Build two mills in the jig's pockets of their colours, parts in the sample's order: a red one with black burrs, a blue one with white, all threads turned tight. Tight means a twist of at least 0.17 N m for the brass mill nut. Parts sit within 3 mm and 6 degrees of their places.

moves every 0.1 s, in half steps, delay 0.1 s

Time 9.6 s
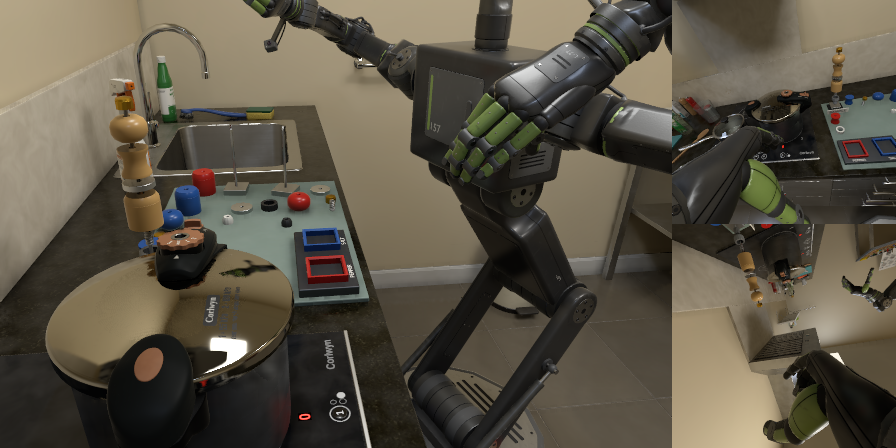C526 R447500524420451465529518406043t515507625i515586625m506544574r490540566l479539559e513539627 L547545391483593533589500545096t515512623i521394624m504394625r487393622l472396602e634550388

R435538552467522429500e484524496
R446546546474520430500e487518495
R460556538480516431500e485514494
R475566525484512431500e486512493
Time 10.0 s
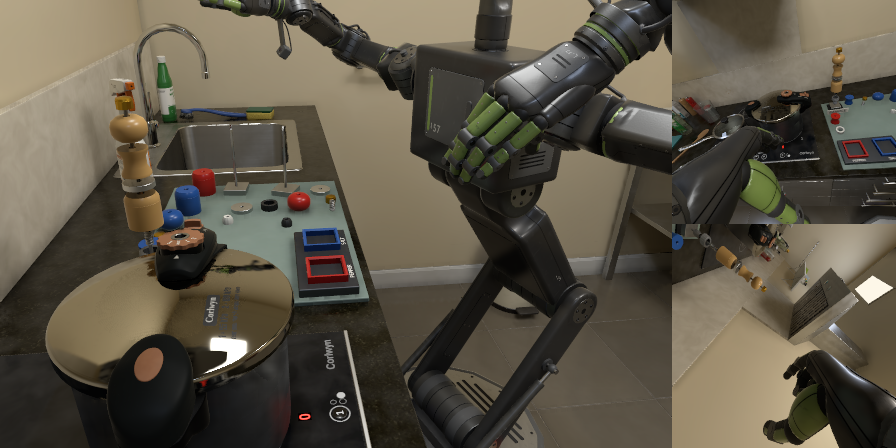C526 R432510537401497488512478403043t515507625i515586625m506544574r490540566l479539559e510544626 L547545391483593533589500545096t515512623i521394624m504394625r487393622l472396602e634550388

R492572516487506430500e484510492
R508576506491500430500e484510492
R523580499493496427500e484510492
R535582493494496425500e484508492
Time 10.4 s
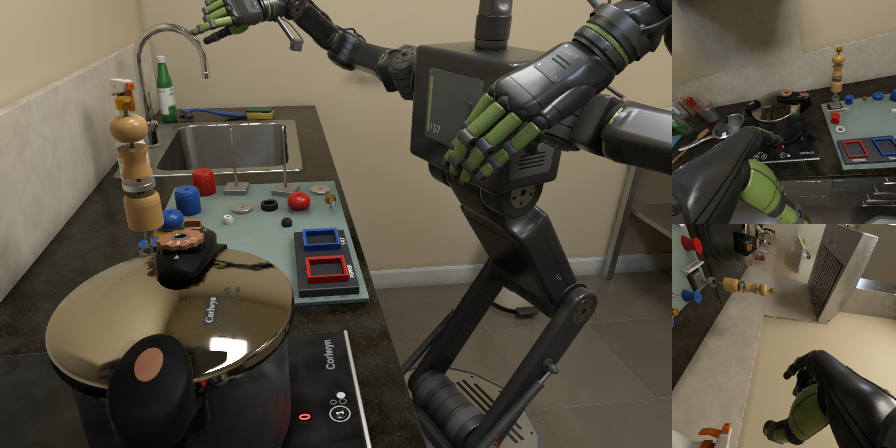C526 R429528541412547490493467406043t515507625i515586625m506544574r490540566l479539559e506547625 L547545391483593533589500545096t515512623i521394624m504394625r487393622l472396602e634550388

R546586490493496422500e484506492
R554582488495496423500e483510489 Le497506496
R557572491498498427500
R556560493499498432500
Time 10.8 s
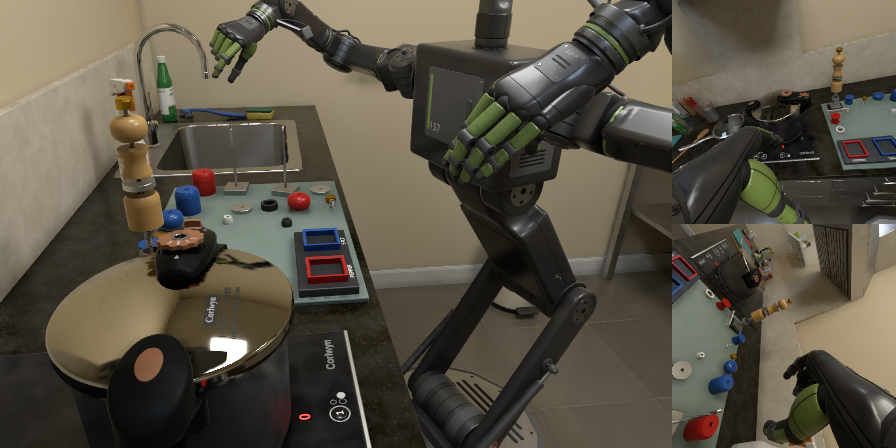C526 R442551538459590484476472407043t515507625i515586625m506544574r490540566l479539559e502549622 L547545391483593533589500545096t515512623i521394624m504394625r487393622l472396602e633550388

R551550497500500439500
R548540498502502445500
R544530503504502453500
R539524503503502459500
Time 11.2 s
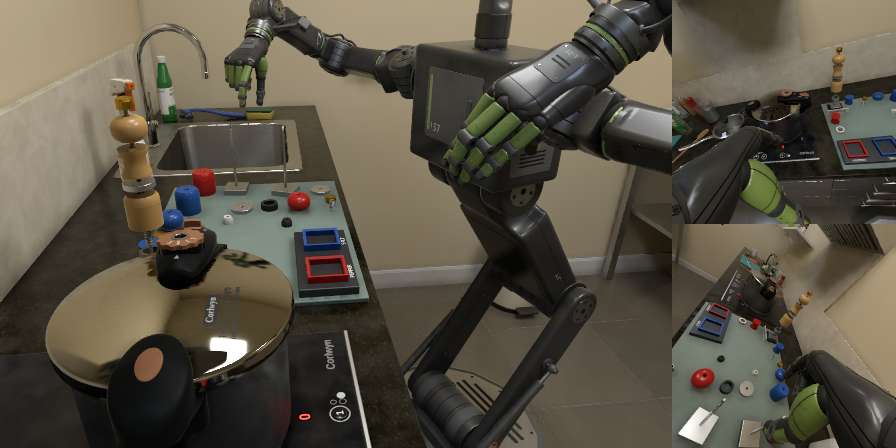C526 R455562537503599484466485407043t515507625i515586625m506544574r490540566l479539559e500551621 L547545391483593533589500545096t515512623i521394624m504394625r487393622l472396602e633550388

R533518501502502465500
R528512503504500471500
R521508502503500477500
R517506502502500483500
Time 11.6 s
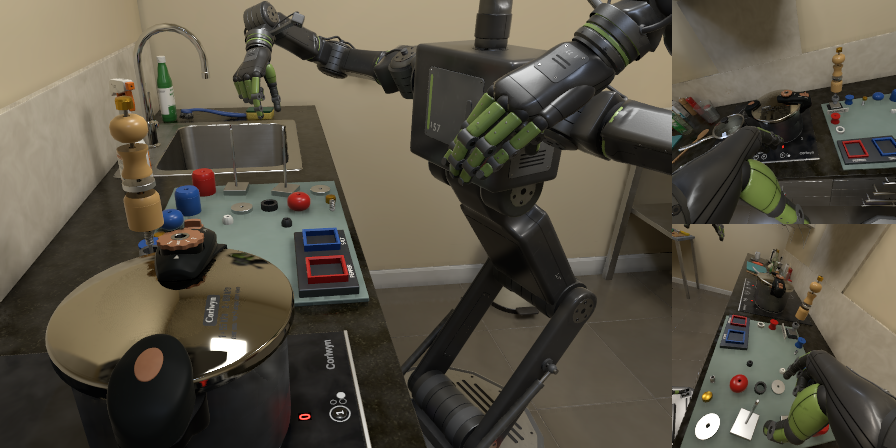C526 R462565537525596485463496407043t515507625i515586625m506544574r490540566l479539559e499552620 L547545391483593533589500545096t515512623i521394624m504394625r487393622l472396602e633550388

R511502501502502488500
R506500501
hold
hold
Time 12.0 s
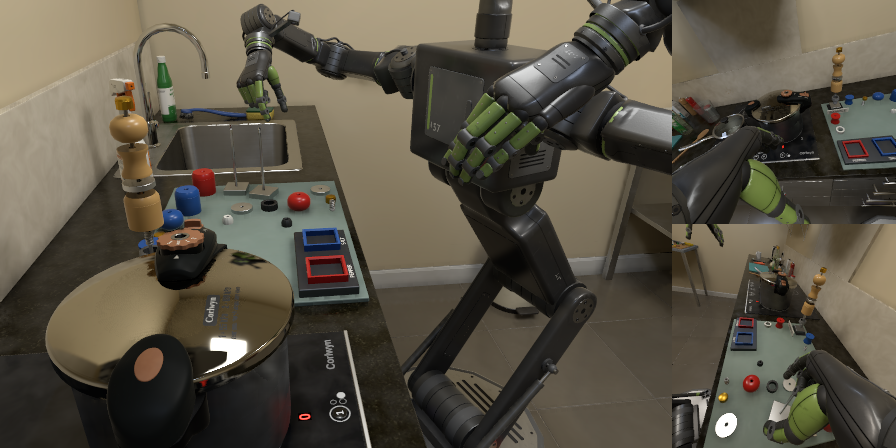C526 R465566537535593486462500408043t515507625i515586625m506544574r490540566l479539559e499552620 L547545391483593533589500545096t515512623i521394624m504394625r487393622l472396602e633550388

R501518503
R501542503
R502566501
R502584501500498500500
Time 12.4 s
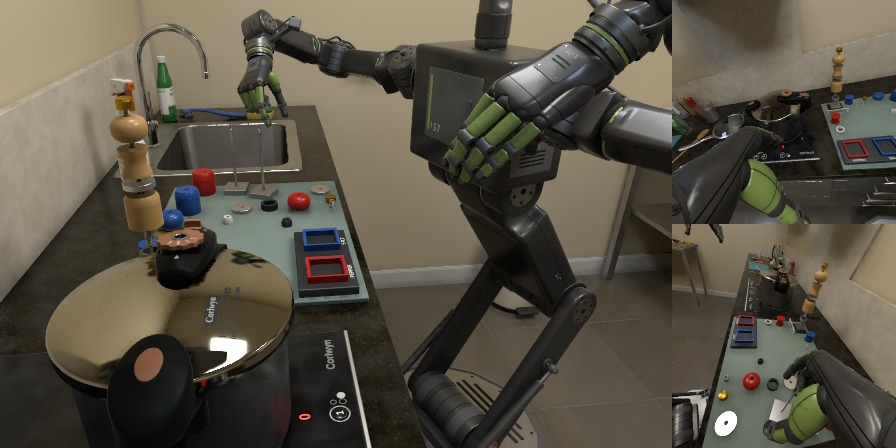C526 R465573538534593486462500408043t515507625i515586625m506544574r490540566l479539559e502551622 L547545391483593533589500545096t515512623i521394624m504394625r487393622l472396602e633550388

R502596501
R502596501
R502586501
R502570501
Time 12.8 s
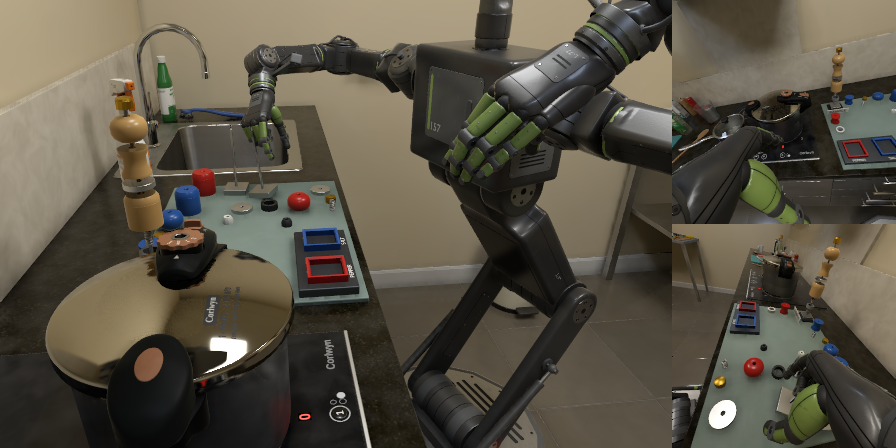C526 R465593538535593487463501407043t515507625i515586625m506544574r490540566l479539559e504551623 L547545391483593533589500545096t515512623i521394624m504394625r487393622l472396602e633550388

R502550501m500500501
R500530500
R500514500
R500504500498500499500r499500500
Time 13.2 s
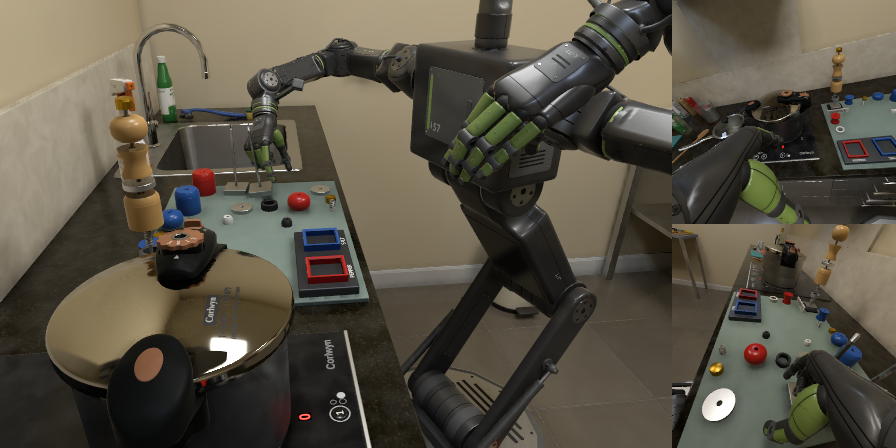C526 R465603538534593487462501407043t515507625i515586625m506544575r490540566l479539559e504552623 L547545391483593533589500545096t515512623i521394624m504394625r487393622l472396602e633550388

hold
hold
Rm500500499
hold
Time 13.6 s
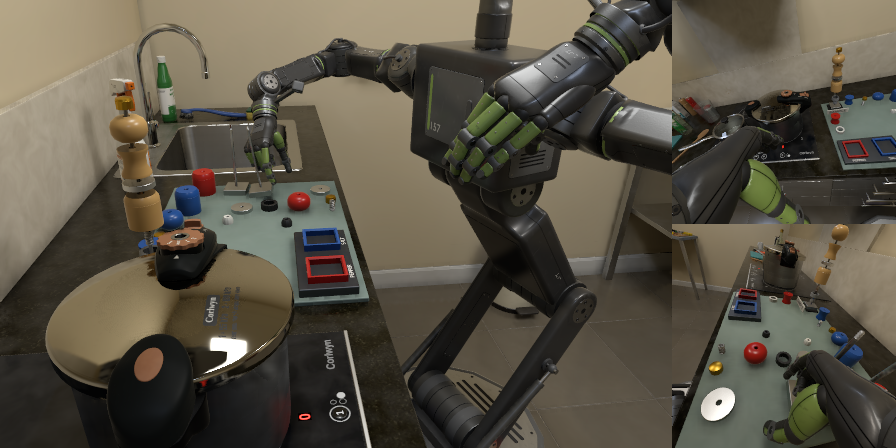C526 R465604538534593486462500407043t515507625i515586625m506544575r490540566l479539559e504551623 L547545391483593533589500545096t515512623i521394624m504394625r487393622l472396602e633550388

hold
R503498504r500501501
R508498506m501499500
R509498509r501501501
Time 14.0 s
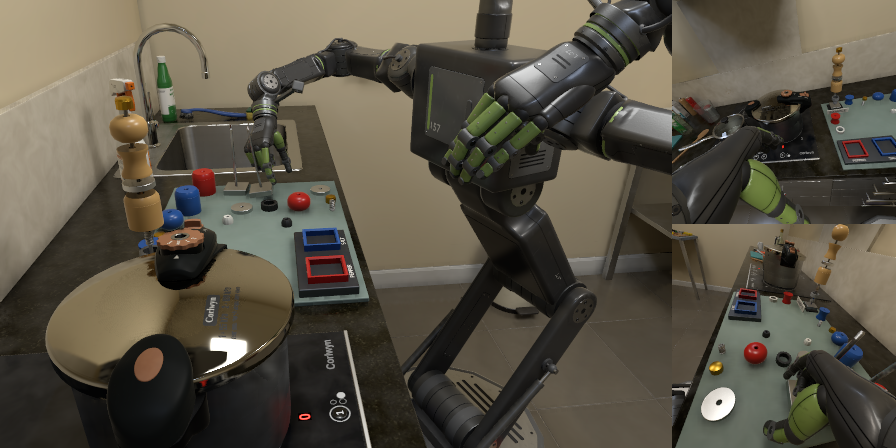C526 R465604538534593486462500407043t515507625i515586625m506544574r490540566l479539559e505550624 L547545391483593533589500545096t515512623i521394624m504394625r487393622l472396602e633550388

R509498509
R509498509
R509500509r500500499
R511500510m499501500
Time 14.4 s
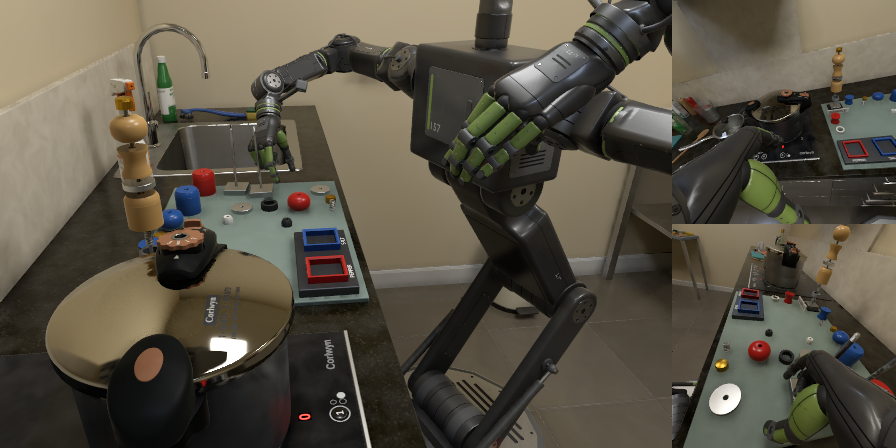C526 R467603540534593486462500407042t515507625i515586625m507543574r491541567l479539559e506548625 L547545391483593533589500545096t515512623i521394624m504394625r487393622l472396602e633550388

R509498509
R509498509r500499500
R509498509
R506498505
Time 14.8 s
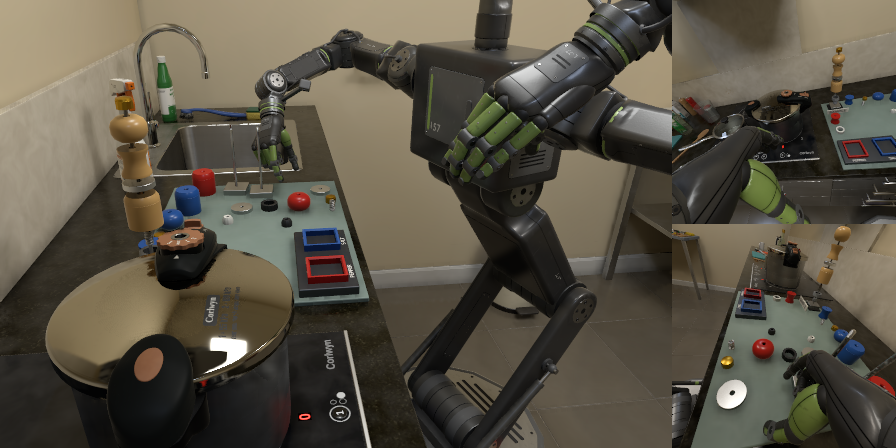C526 R469604542534593486462500407043t515507625i515586625m506544574r490540566l479539559e509544626 L547545391483593533589500545096t515512623i521394624m504394625r487393622l472396602e633550388

hold
hold
R500500500
R499500502500502500500
R494500512500508500500
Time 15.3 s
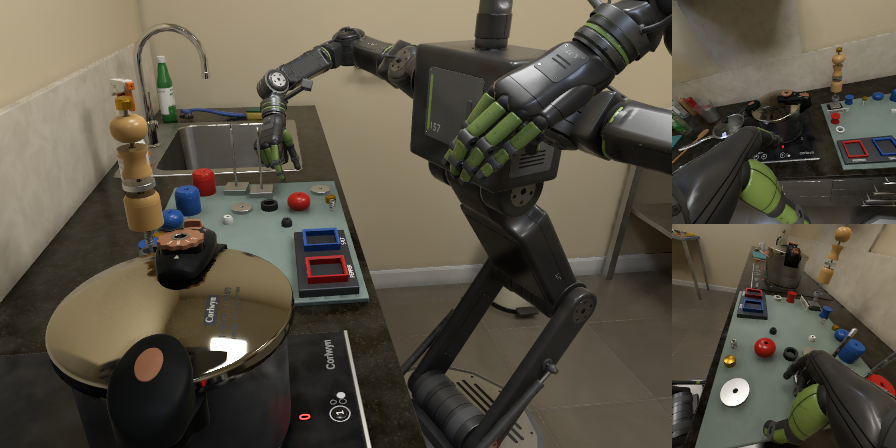C526 R470604543534593486462500407043t515507625i515586625m506544574r491540566l479539559e509544626 L547545391483593533589500545096t515512623i521394624m504394625r487393622l472396602e633550388

R489498521500516500500
R487498520500526500500
R488500514500532500500
R488500510500534500500
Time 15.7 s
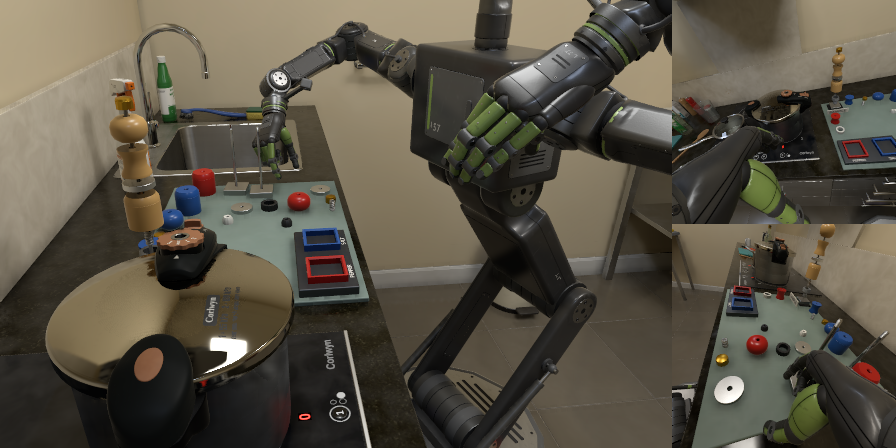C526 R468604546533593482451500413043t515507625i515586625m506544574r491540566l479539559e512540627 L547545391483593533589500545096t515512623i521394624m504394625r487393622l472396602e633550388

R487498507500534500500
R486500506500536500500
R487500504502536501500
R486500502502536501500
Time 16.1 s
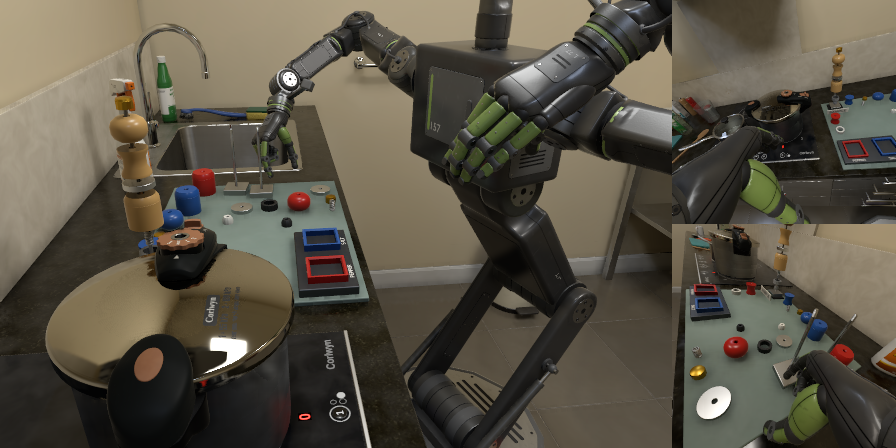C526 R465604547527593474430500429043t515507625i515586625m506544574r491540566l479539559e516533628 L547545391483593533589500545096t515512623i521394624m504394625r487393622l472396602e633550388

R487500500500536500500
R487500500500534500500e496460487
R488498498500534500500e491454479
R488498496500532500500e490466484
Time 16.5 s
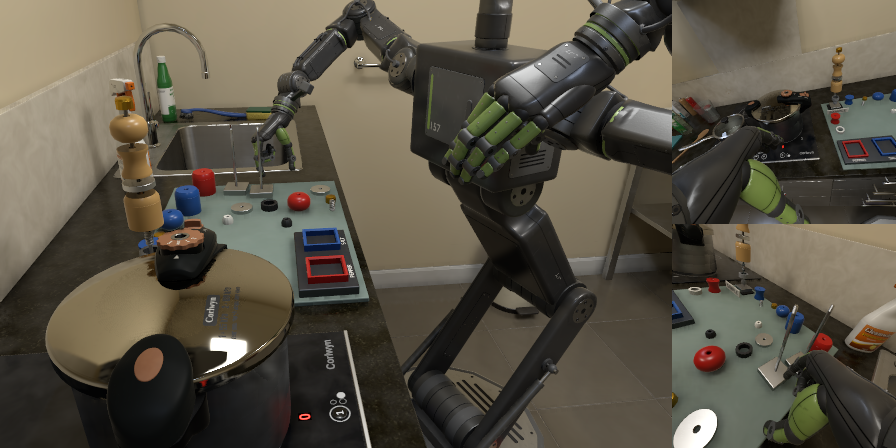C526 R461604547518593468412500452043t515507625i515586625m506544574r491540566l479539559e516522624 L547545391483593533589500545096t515512623i521394624m504394625r487393622l472396602e633550388

R492500494500528500500e497504501
R490498493499530502500e502536513
R486498493499534502500e501552516
R486498488500534500500e493556514
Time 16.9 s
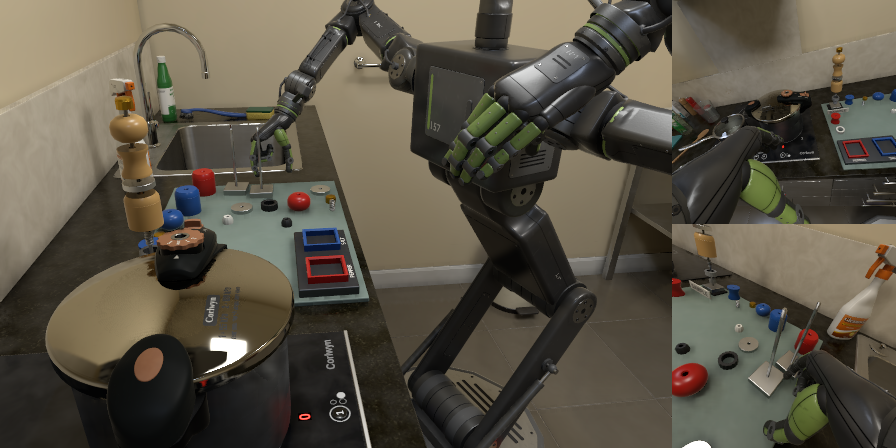C526 R459604545512593465405500470043t515507625i515586625m506544574r491540566l479539559e516524625 L547545391483593533589500545096t515512623i521394624m504394625r487393622l472396602e633550388

R487498482502528501500
R490498477501522503500
R496500473
R499500477
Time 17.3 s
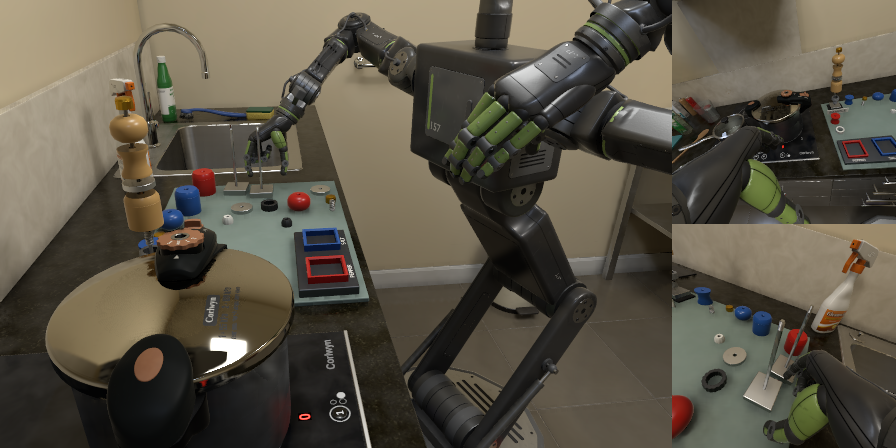C526 R456604541503593463400500492043t515507625i515586625m506544574r491540566l479539559e511538626 L547545391483593533589500545096t515512623i521394624m504394625r487393622l472396602e633550388

hold
R501498498
hold
hold
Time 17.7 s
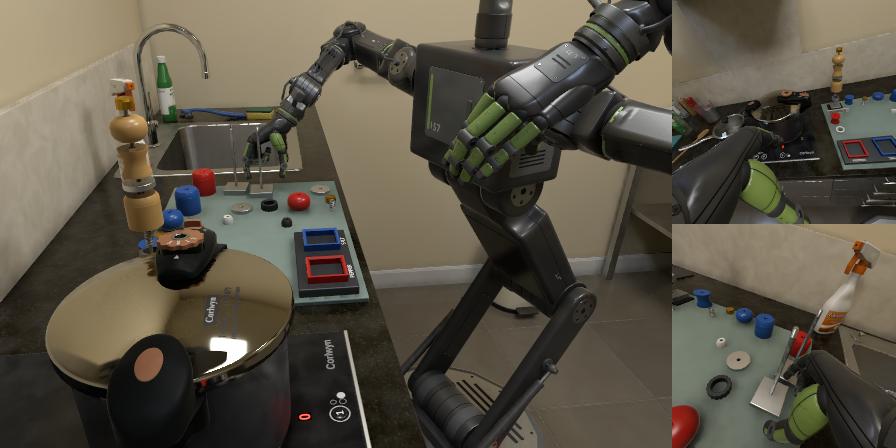C526 R456604539503593463400500492043t515507625i515586625m506544574r491540566l479539559e510540626 L547545391483593533589500545096t515512623i521394624m504394625r487393622l472396602e633550388

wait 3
R505508491
R510516485
R513516484
R513512489
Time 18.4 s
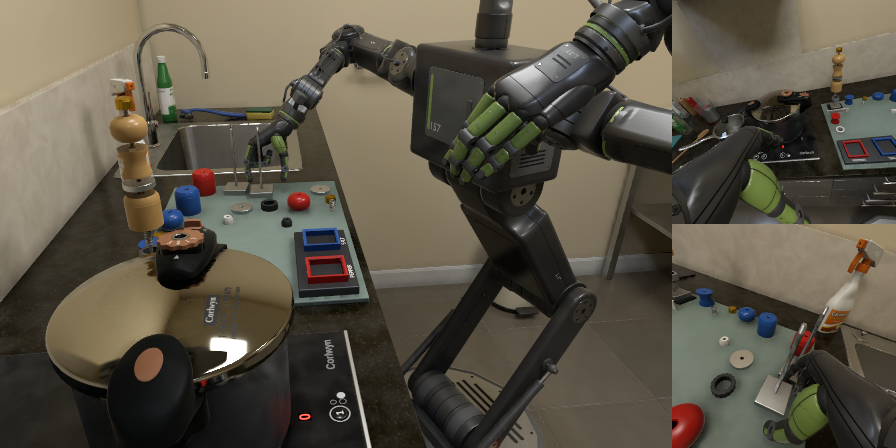C526 R457606537503593463400500492043t515507625i515586625m506544574r491540566l479539559e509543626 L547545391483593533589500545096t515512623i521394624m504394625r487393622l472396602e633550388

R516508495
R516502499
R515500501
R515498501
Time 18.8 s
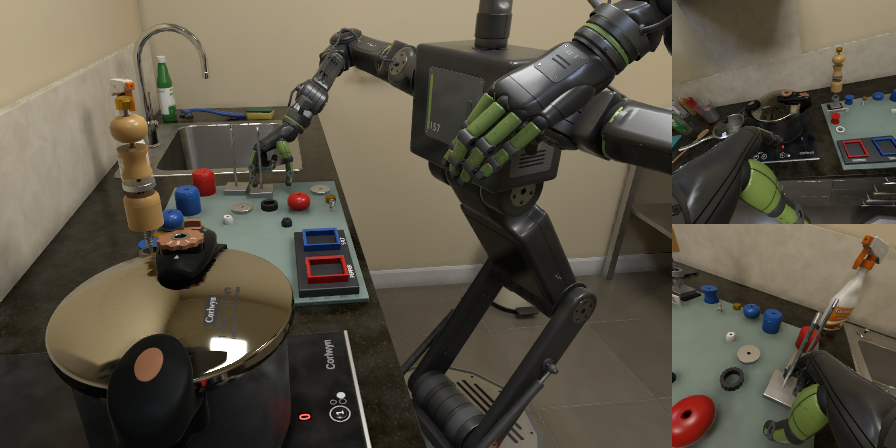C526 R460608535503593463400500492043t515507625i515586625m506544574r491540566l479539559e508544625 L547545391483593533589500545096t515512623i521394624m504394625r487393622l472396602e633550388

R515498501
R514500503
R516500504i500497500
R517498502i500495500
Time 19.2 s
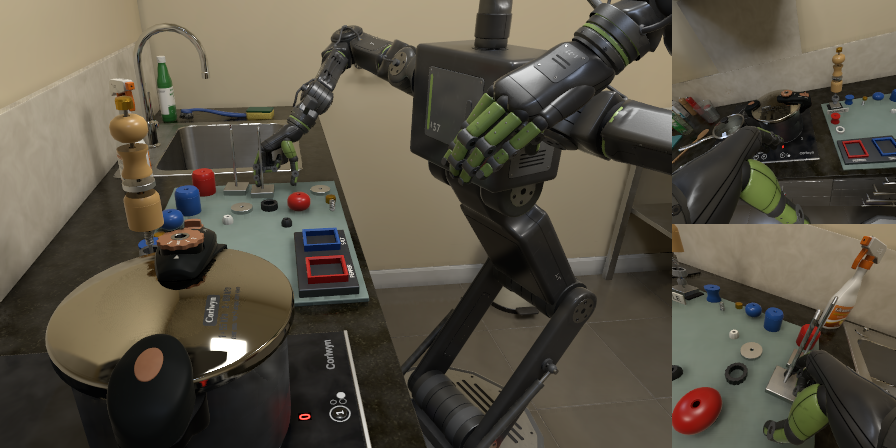C526 R464608536502593463400499492045t515507625i515590625m506544574r491540566l479539559e509542626 L547545391483593533589500545096t515512623i521394624m504394625r487393622l472396602e633550388

hold
R506500501i501493501
Ri501493501
Ri501493501
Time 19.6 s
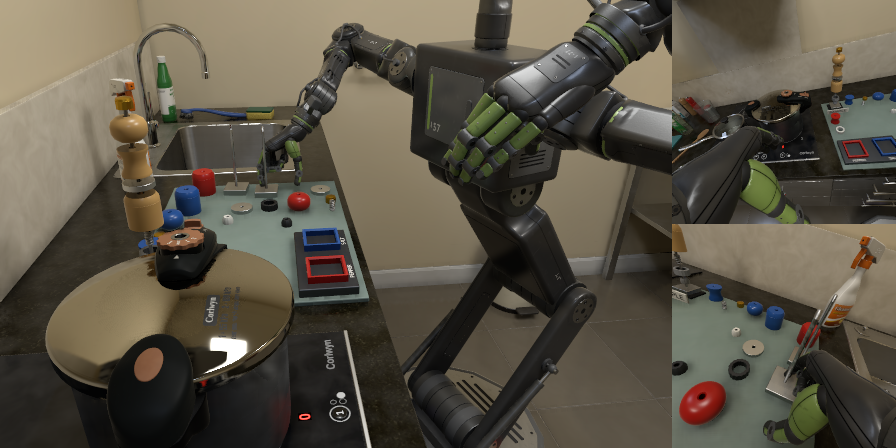C526 R466608536503593463400500492044t515507625i515588625m506544574r491540566l479539559e510541626 L547545391483593533589500545096t515512623i521394624m504394625r487393622l472396602e633550388

Ri500494500
Ri500495500
hold
hold
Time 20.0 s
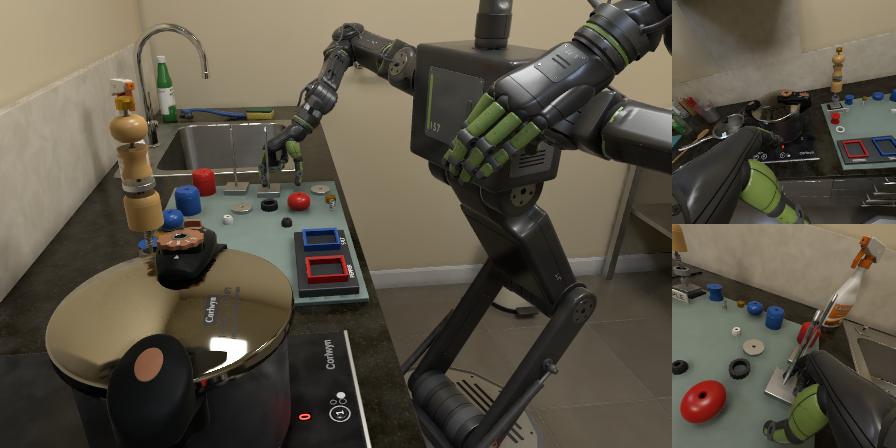C526 R466608536503593463400500492042t515507625i515585626m506544574r491540566l479539559e510541626 L547545391483593533589500545096t515512623i521394624m504394625r487393622l472396602e633550388

hold
Ri500499500
hold
hold
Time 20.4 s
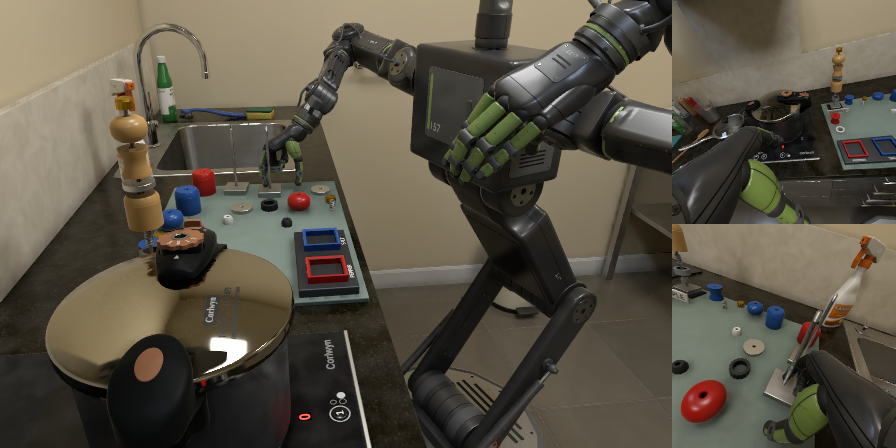C526 R466608536503593463400500492041t515507625i515583626m506544574r491540566l479539559e510541626 L547545391483593533589500545096t515512623i521394624m504394625r487393622l472396602e633550388

R485496499i499501500
R470494498
R467496499i500502500
R471498499
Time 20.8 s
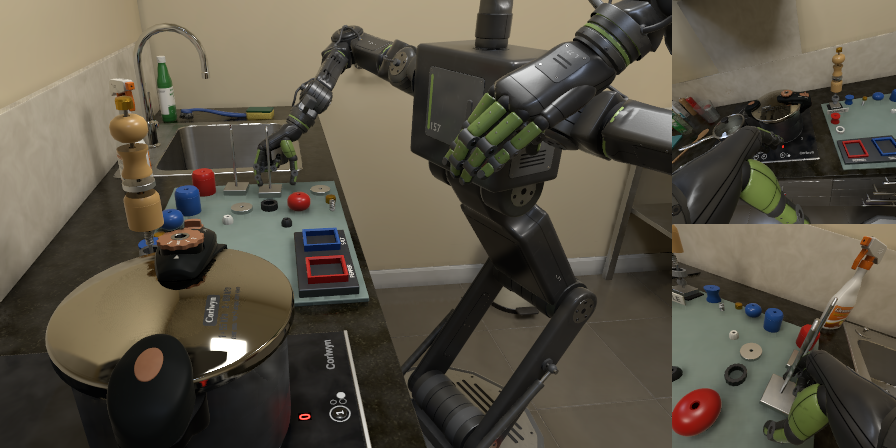C526 R462607536503593463400500492042t515507625i515584626m506544574r491540566l479539559e509543626 L547545391483593533589500545096t515512623i521394624m504394625r487393622l472396602e633550388

R485506499
R497516501i500501500
R502516501
R500512500
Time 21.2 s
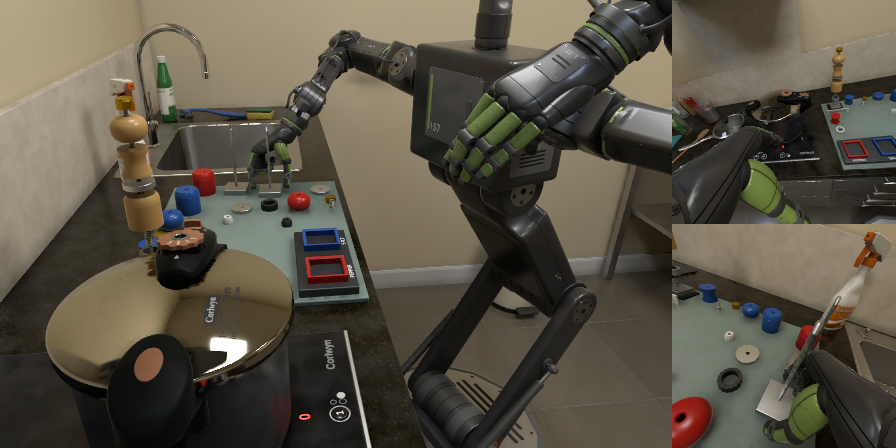C526 R459610536503593463400500492042t515507625i515586626m506544574r491540566l479539559e507546625 L547545391483593533589500545096t515512623i521394624m504394625r487393622l472396602e633550388

R500506500
hold
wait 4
R499500502t500504500i500497500
hold
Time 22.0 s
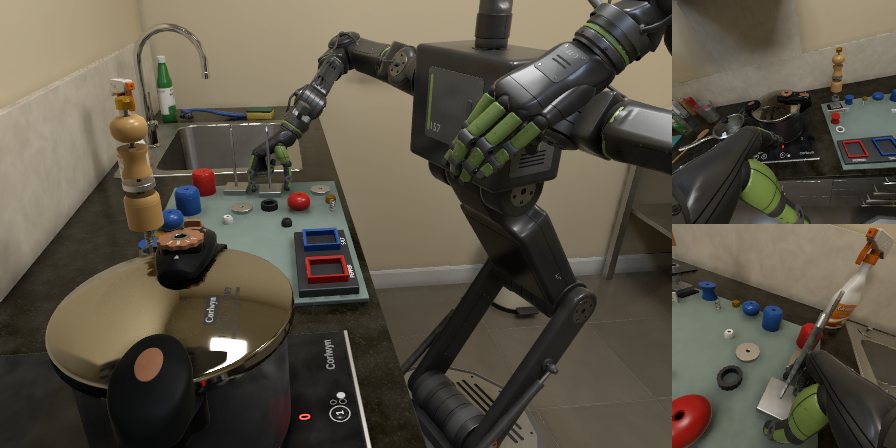C526 R459611535503593463400500492042t515507625i515586626m506544574r491540566l479539559e507547625 L547545391483593533589500545096t515512623i521394624m504394625r487393622l472396602e633550388

Ri500497500
Rt500503500i500496500
Rt500503500i500496500
Rt500503500i500496500
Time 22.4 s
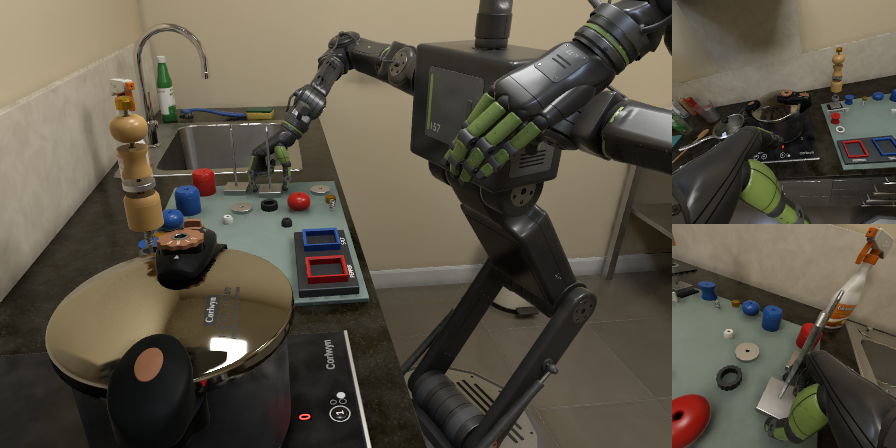C526 R459611536503593463400500492036t515512625i515581626m506544574r491540566l479539559e507547625 L547545391483593533589500545096t515512623i521394624m504394625r487393622l472396602e633550388

Rt500499500i500495500
Rt500500499i500498500
Rt500510499i501490499m500500499r500500498l500500499
Rt501520497i502480496m500500497r500500497l500500497
R500494500t502526496i503474494
R500478500m500500497r500500497l501500497
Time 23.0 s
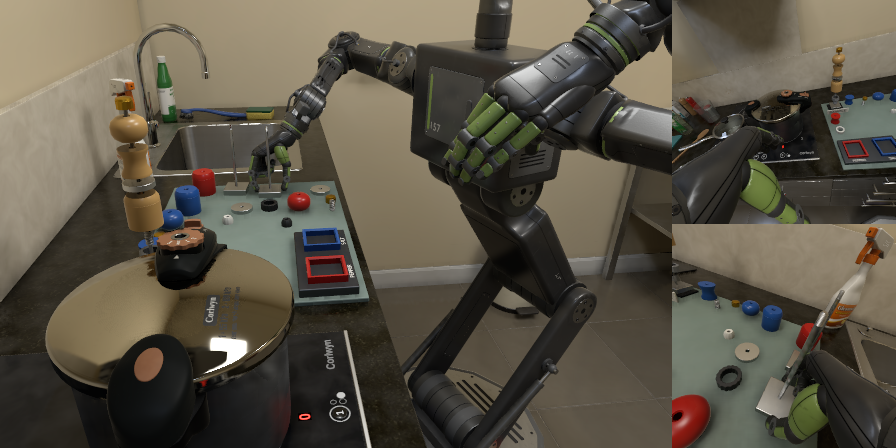C526 R459611536503593463400500492032t515514624i515577626m506544572r491540564l479539557e507547625 L547545391483593533589500545096t515512623i521394624m504394625r487393622l472396602e633550388

R501456498t502527494i503473493m500500497r500500497
R504440493500492500500m500500497l501501498
R508434484500484500500m500500497r500500497l500500498
R514446469500474500500
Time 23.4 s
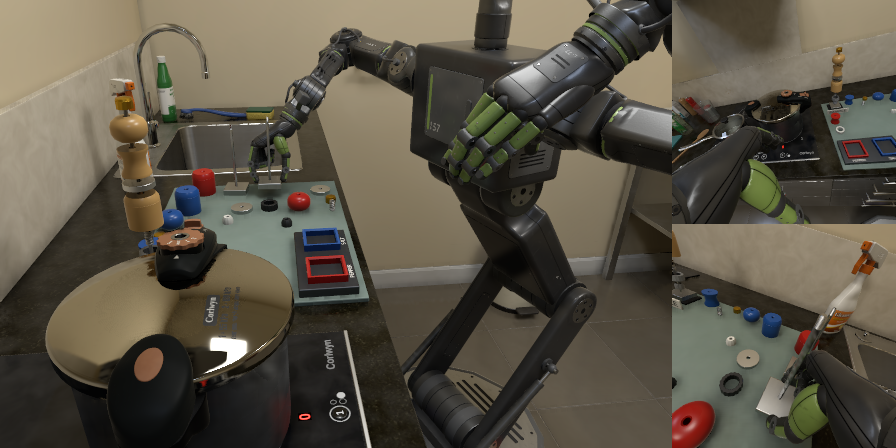C526 R459602534504593463401500488031t515514624i515577626m506544568r491540561l479540554e509543626 L547545391483593533589500545096t515512623i521394624m504394625r487393622l472396602e633550388

R518464457500468500500m500500497r499500497l500500498
R519478451498466499500
R519488451498464499500m500500497r500501498
R521492450500464500500m500501498l500501499
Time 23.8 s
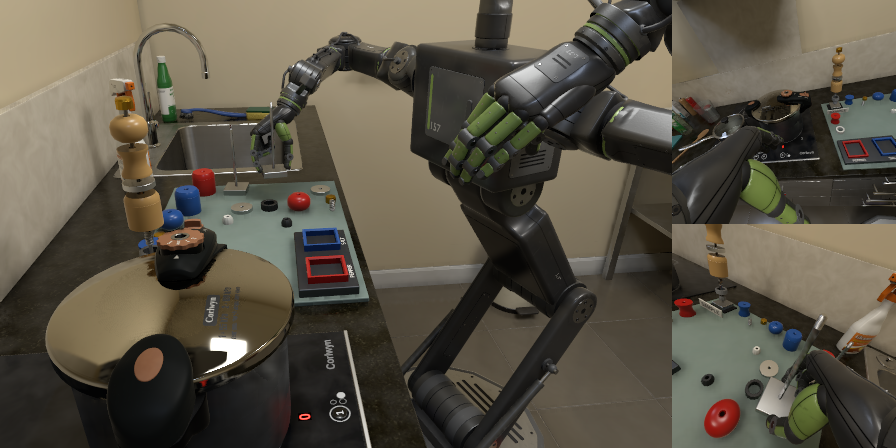C526 R464595525513593465406500465031t515514624i515577626m506544565r490540558l479540552e503552623 L547545391483593533589500545096t515512623i521394624m504394625r487393622l472396602e633550388

R521494450499464502500
R521496450499464502500m500501499r499501499l500501499
R521498452500466500500
R522498453500466500500
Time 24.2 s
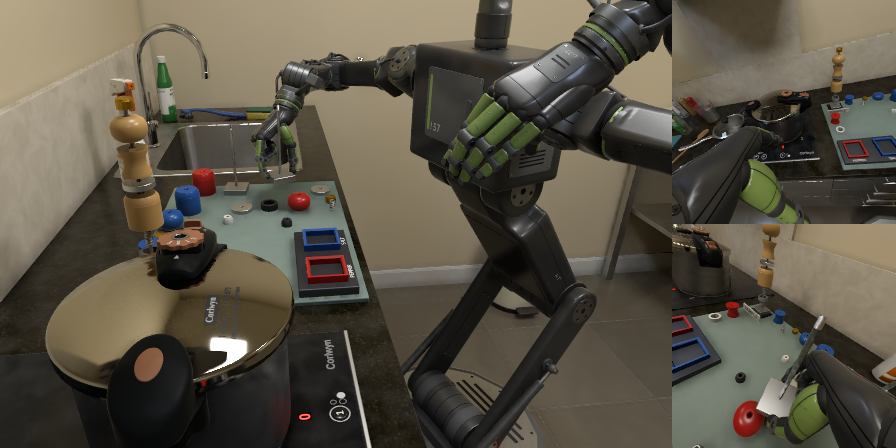C526 R469595514522593470419500441032t515514624i515577626m506545563r490541557l478541551e495566615 L547545391483593533589500545096t515512623i521394624m504394625r487393622l472396602e633550388

R523498451500464500500r500502499l500501500
R523500451500464500500
R523498451499464502500
R523498451499466502500
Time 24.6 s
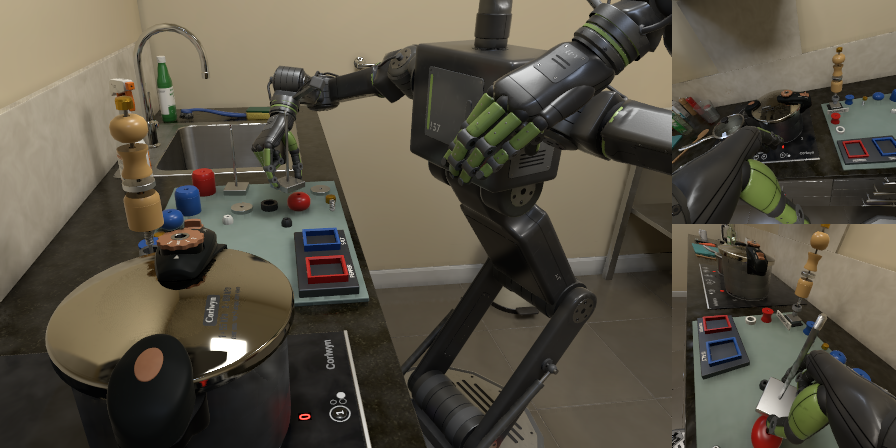C526 R474595503529593477438500421032t515514624i515577626m506545563r490543556l478542551e487575603 L547545391483593533589500545096t515512623i521394624m504394625r487393622l472396602e633550388

R523498451500466500500
R523498451500464500500
R523498451500464500500
R524498454500466500500
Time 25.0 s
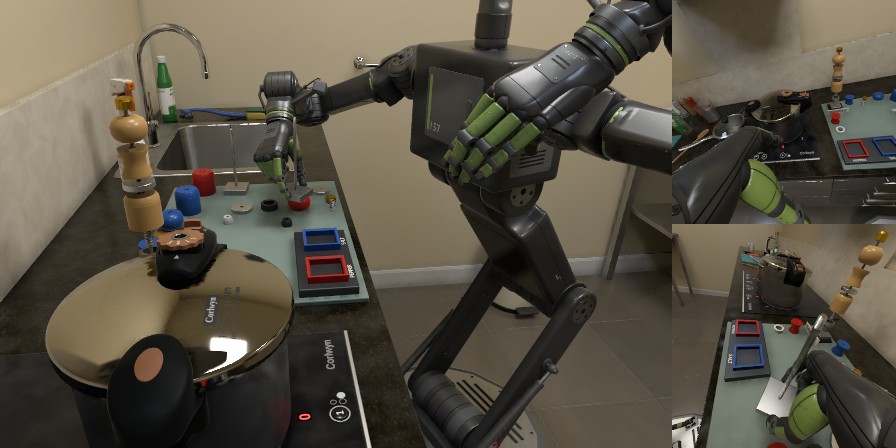C526 R479596492534593486462500408032t515514624i515577626m506545563r490543556l478542551e480581588 L546545390483593533589500545096t515512623i521394624m504394625r487393622l472396602e633550388

R524498454498466499500
R524498454497466501500
R525498452499466502500
R525500448500466500500t504527494
